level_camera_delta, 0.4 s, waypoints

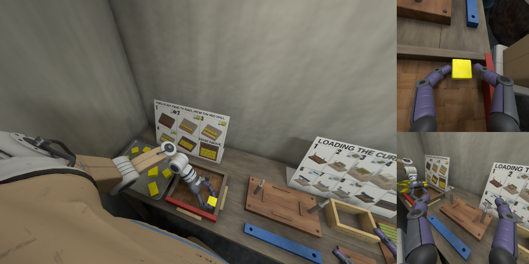R 419 471 60, -30 14 94, 95 1 30, 126, tips 0 -74 146, 0 74 147. L 58 688 246, 60 68 -41, -34 -25 -91, 43, tips 0 29 146, 0 -30 146. Base. Head 33 45. Camera 730, 0 71 71, 100 0 0

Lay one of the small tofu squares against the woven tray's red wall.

R500500499500500500500 L493493483485500506502t500501500i500500500
